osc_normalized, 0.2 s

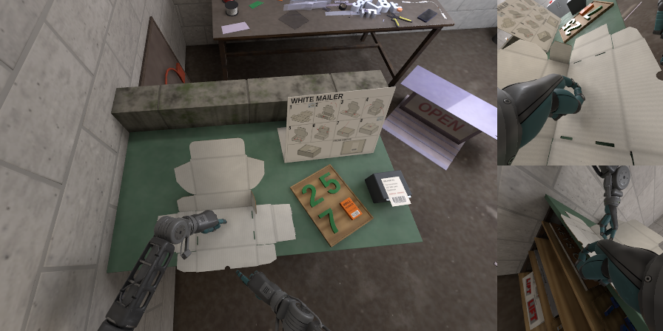R 145 -14 840, 19 20 -96, 68 68 27, 0, tips 33 78 95, 29 110 121, 6 40 64, -10 38 59. L 346 138 878, -5 9 -99, -47 87 11, 0, tips 33 -78 95, 29 -110 122, 6 -40 64, -10 -38 59. Base. Head -5 66. Camera 219 -5 1737, 41 -4 -91, -9 -100 0

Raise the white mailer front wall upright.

[0.001, 0.002, -0.009, 0.000, 0.000, 0.000, 1.00, 0.000, 0.000, 0.000, 0.000, 0.000, 0.000, 0.000, 0.000, 0.000, 0.000, 0.000, 0.000, 0.000, 0.000, 0.000, 0.000, 0.000, 0.000, 1.00, 0.000, 0.000, 0.000, 0.000, 0.000, 0.000, 0.000, 0.000, 0.000, 0.000, 0.000, 0.000, 0.000, 0.000, 0.000, 0.000, 0.000]
